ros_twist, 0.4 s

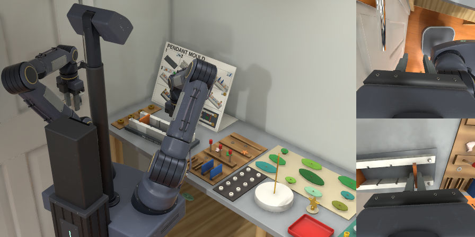R 455 14 71, 0 0 -100, -8 -100 0, 7. L 184 341 214, 0 0 -100, -9 -100 0, 41. Camera -1077 -991 1236, 71 47 -52, 55 -84 0

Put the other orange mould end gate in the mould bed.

right_twist: {linear: {x: 0.002, y: -0.001, z: -0.026}, angular: {x: 0.00, y: 0.00, z: 0.00}}
right_gripper: {position: 0.000}
left_twist: {linear: {x: 0.000, y: 0.000, z: 0.000}, angular: {x: 0.00, y: 0.00, z: 0.00}}
left_gripper: {position: 0.041}
